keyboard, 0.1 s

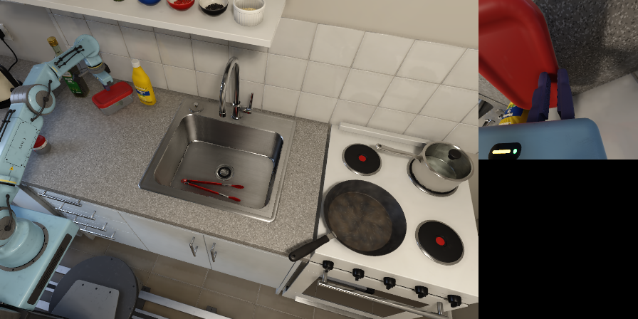R -582 928 1006, 6 100 -7, -70 9 71, 11. Base. Camera 1918, 1 83 56, 100 -1 0

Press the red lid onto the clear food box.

> s1 i1 x11
